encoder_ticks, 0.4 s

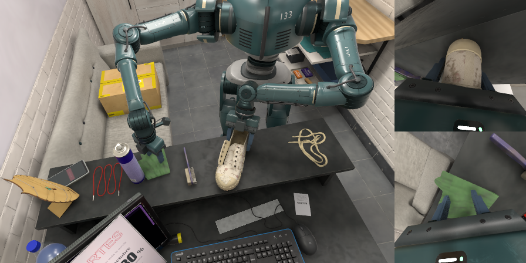R joints 100 52 -122 82 -80 68 -129, 512 -353 19, 0 0 -100, 41 91 0, 50. L joints 81 10 -101 106 -128 81 -88, 419 -51 21, 43 -8 -90, 19 98 0, 66. Torso joints 486. Base. Camera 951 -30 785, -59 -19 -79, -20 98 -9
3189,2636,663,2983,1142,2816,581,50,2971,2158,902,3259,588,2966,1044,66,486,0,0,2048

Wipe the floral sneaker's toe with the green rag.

3185,2635,663,2980,1142,2814,579,50,2971,2158,901,3258,587,2967,1044,56,486,0,0,2048
